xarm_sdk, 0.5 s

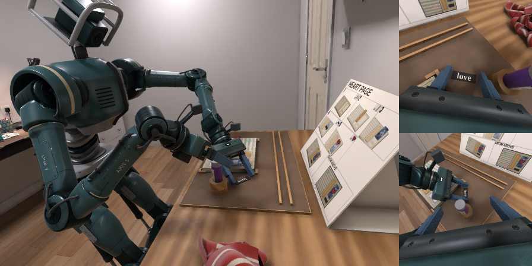R 501 -171 132, 47 59 -66, 78 -63 0, 110. L 566 -86 24, 50 -53 -68, -73 -68 0, 64. Base. Camera 641 -740 399, -27 91 -32, 96 25 -11
right.set_servo_cartesian([501.4, -171.5, 132.1, 179.9, -49.1, 51.2])
right.set_gripper_position(849)
left.set_servo_cartesian([565.9, -85.9, 24.5, 180.0, -46.8, -46.8])
left.set_gripper_position(491)
base.move(0.0, 0.0, 0.0)

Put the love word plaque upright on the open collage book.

right.set_servo_cartesian([502.0, -171.6, 131.7, 180.0, -49.0, 51.2])
left.set_servo_cartesian([565.5, -84.7, 21.6, 179.6, -46.2, -46.2])
left.set_gripper_position(383)
base.move(-0.1, 0.2, 0.0)
